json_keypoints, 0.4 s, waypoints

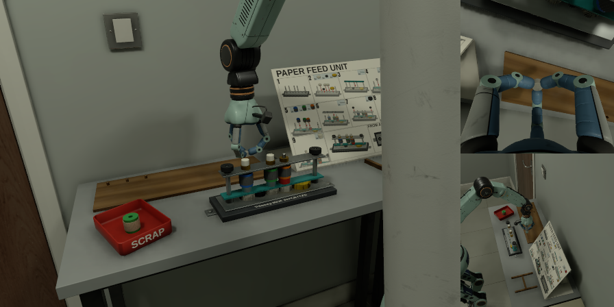R 529 71 68, 0 0 -100, 28 96 0, 12, tips 0 -14 131, 12 7 131, -12 6 132. Base. Camera -199 371 357, 89 -31 -34, -36 -93 -7
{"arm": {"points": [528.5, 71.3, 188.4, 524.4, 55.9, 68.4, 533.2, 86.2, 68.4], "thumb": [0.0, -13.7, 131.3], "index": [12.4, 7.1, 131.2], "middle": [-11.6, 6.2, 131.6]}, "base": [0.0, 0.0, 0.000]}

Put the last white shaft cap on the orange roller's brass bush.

{"arm": {"points": [444.7, 46.0, 248.6, 441.7, 36.1, 128.6, 447.3, 55.3, 128.6], "thumb": [0.0, -7.4, 127.6], "index": [3.7, 2.3, 124.8], "middle": [-1.8, 1.3, 124.9]}, "base": [-0.1, 0.0, 0.000]}
